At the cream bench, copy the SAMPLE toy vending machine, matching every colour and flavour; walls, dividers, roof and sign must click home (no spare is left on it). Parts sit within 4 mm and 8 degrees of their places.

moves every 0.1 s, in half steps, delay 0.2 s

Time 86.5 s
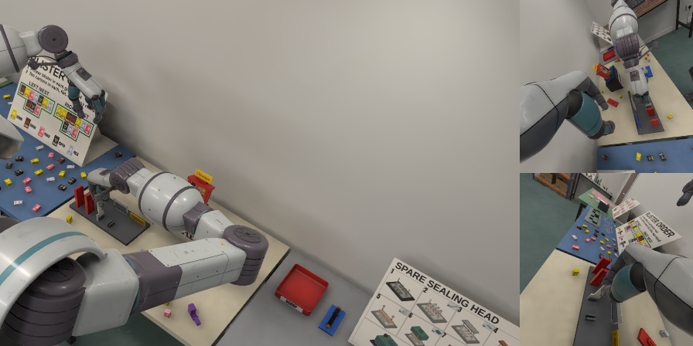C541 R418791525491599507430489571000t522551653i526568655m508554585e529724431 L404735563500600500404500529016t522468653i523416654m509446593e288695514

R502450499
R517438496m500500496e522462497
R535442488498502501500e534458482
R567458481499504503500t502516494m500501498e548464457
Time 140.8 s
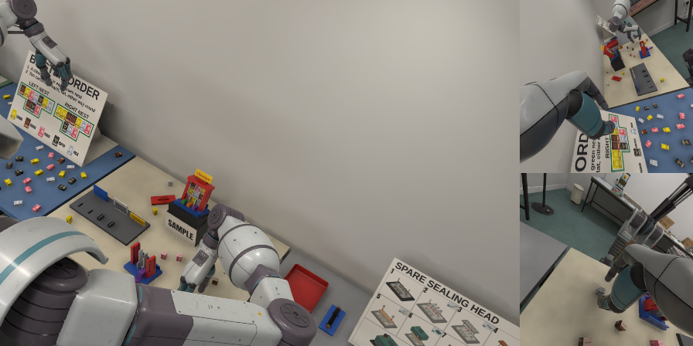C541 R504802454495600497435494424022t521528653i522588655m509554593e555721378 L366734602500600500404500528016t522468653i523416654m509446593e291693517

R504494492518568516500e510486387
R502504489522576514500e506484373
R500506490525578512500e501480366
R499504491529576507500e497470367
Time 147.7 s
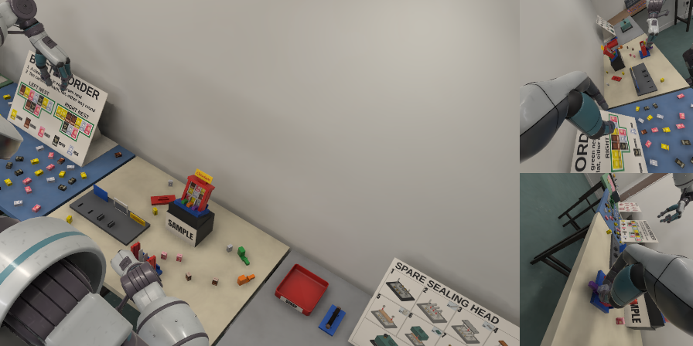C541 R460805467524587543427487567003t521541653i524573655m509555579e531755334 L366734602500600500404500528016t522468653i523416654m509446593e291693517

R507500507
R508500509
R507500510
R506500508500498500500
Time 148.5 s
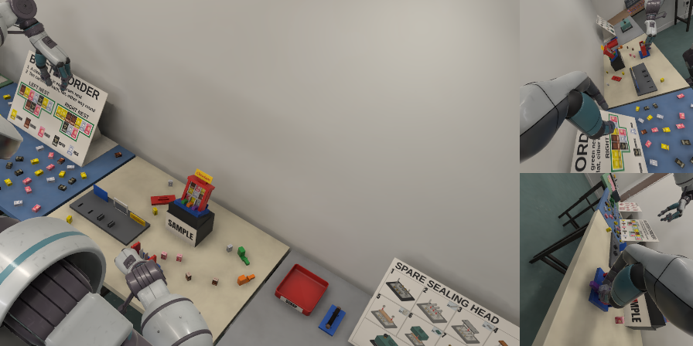C541 R462805470524587543427487567003t521541653i524573655m509555579e532755336 L366734602500600500404500528016t522468653i523416654m509446593e291693517

Rt501506499i501494498
Rt500502500i500498500
Rt500499500i500501500
hold
Ri500501500
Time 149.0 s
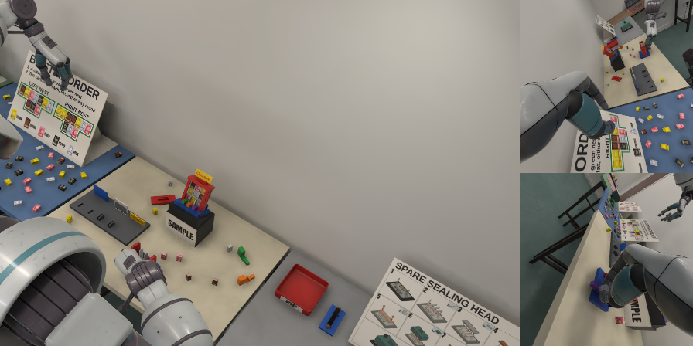C541 R462805470524587543427487567004t521540654i524574656m509555579e532755336 L366734602500600500404500528016t522468653i523416654m509446593e291693517

Rt500499500i500501500
Rt500497500i499503500
Rt500494500i499507499m500499503
Rt500496500m500500505
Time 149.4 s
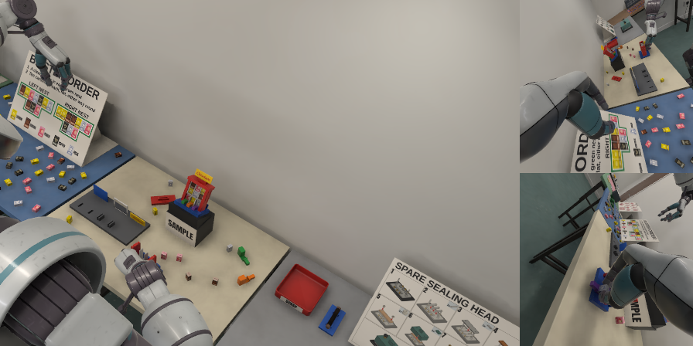C541 R462805470524587543427487567007t521538653i524575656m509555579e532755336 L366734602500600500404500528016t522468653i523416654m509446593e291693517

Ri500504500m500497507
Rt501501500i500501500m500500508
hold
Rt500501500i500499500m500501505
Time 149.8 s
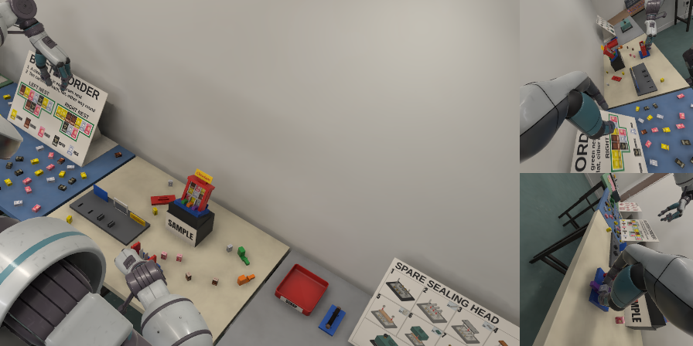C541 R462805470524587543427487567012t521534653i523581655m509553586e532755336 L366734602500600500404500528016t522468653i523416654m509446593e291693517

hold
Rm500500503
R499500498
R494498495
R489496488
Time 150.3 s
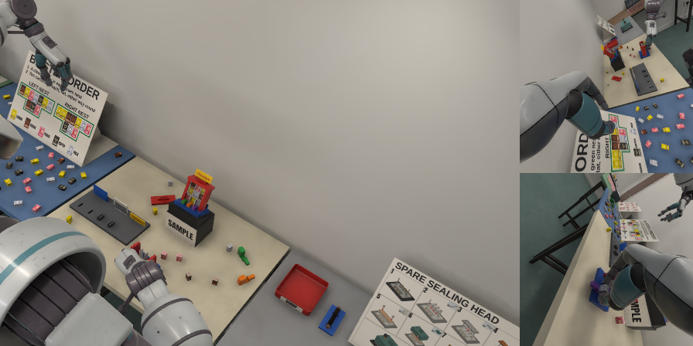C541 R462805470524587543427487567012t521535653i523581655m509554592e532755336 L366734602500600500404500528016t522468653i523416654m509446593e291693517

R485496474e500498486
R484496462e499492477
R489500455
R496504455
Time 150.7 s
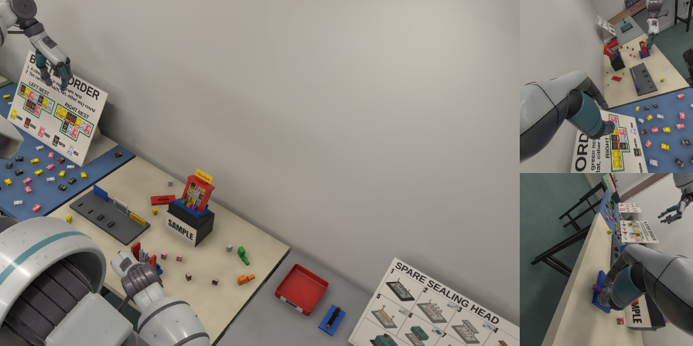C541 R459805465524587543427487567012t521535653i523581655m509554592e532754333 L366735602500600500404500528016t522468653i523416654m509446593e291693517

R501516463
R503518476
R505516494
R506512505
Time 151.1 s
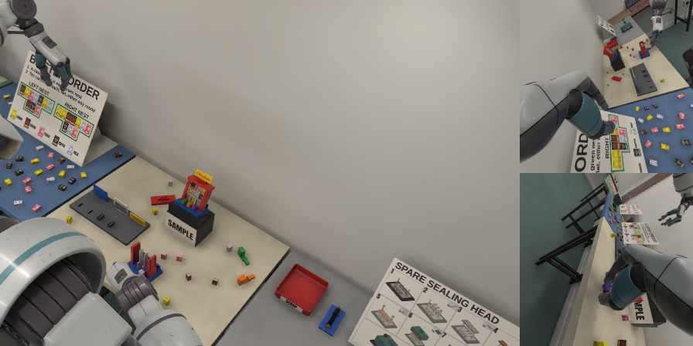C541 R459807457524587543427487567012t521535653i523581655m509554592e532751325 L366734602500600500404500528016t522468653i523416654m509446593e291693517

R509506513
R512500514
R513498515
R513500515
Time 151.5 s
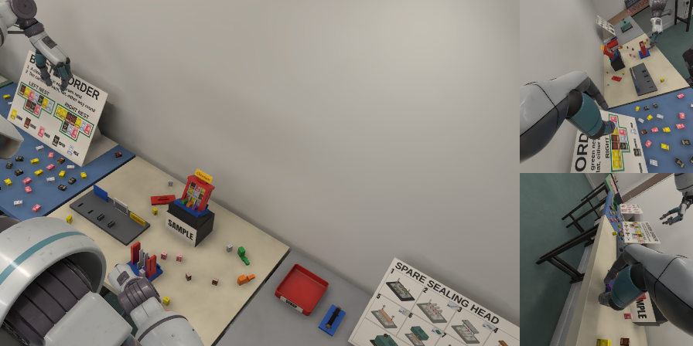C541 R461808459524587543427487567012t521535653i523581655m509554592e532751327 L366734602500600500404500528016t522468653i523416654m509446593e291693517

R512500518
R511498517
R508498512
R507500507
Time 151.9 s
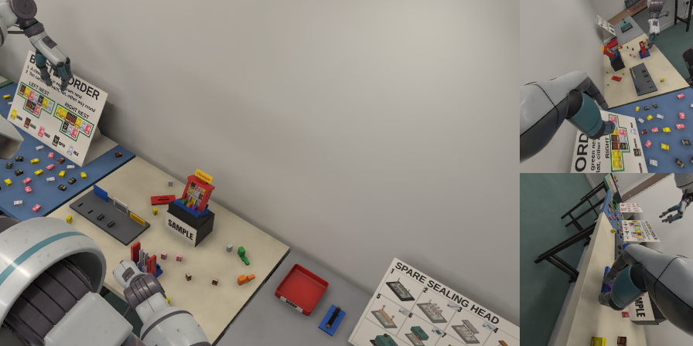C541 R463808462524587543427487567012t521535653i523581655m509554592e534751329 L366734602500600500404500528016t522468653i523416654m509446593e291693517

hold
hold
hold
R498498497t500497500i499503500
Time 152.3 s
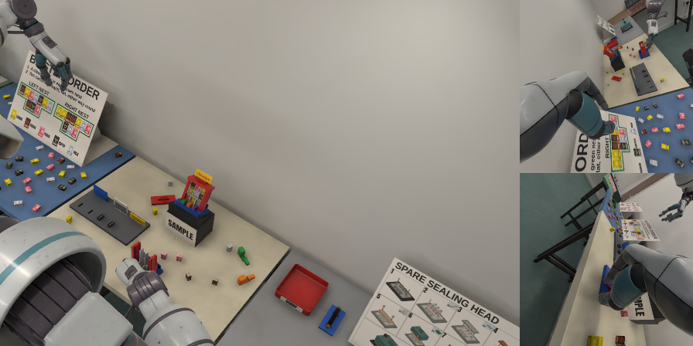C541 R464808463524587543427487567012t521535653i523581655m509554592e534751330 L366734602500600500404500528016t522468653i523416654m509446593e291693517

R494494495t500494500i499506500
R492484491t500493500i499507500
R493472490
R502460489499494498500
R514454488499486498500
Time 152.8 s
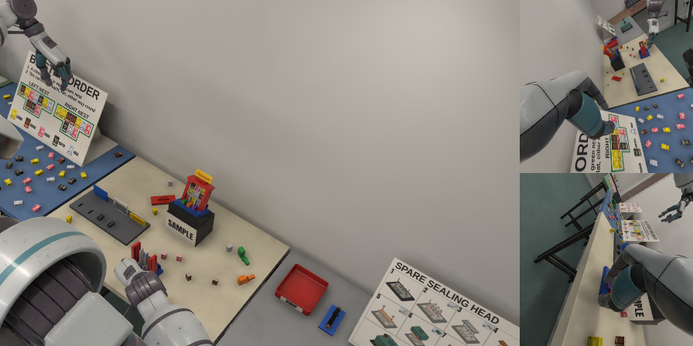C541 R463806462524587543427487567021t521529653i522587655m509554593e534750329 L366734602500600500404500528016t522468653i523416654m509446593e291693517

R532460483497474499500e557420498
R545474481498464501500e560404493
R554484483498460501500e556402493
R553492486498460501500e546412500
